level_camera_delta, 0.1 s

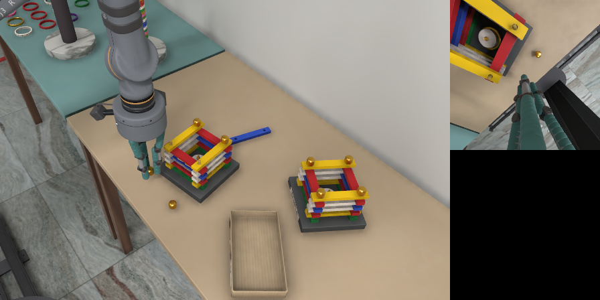R -148 681 573, 0 100 0, 57 0 -82, 17. Camera 760, 3 73 68, 100 -4 0

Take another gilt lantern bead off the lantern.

R498542497500500500491
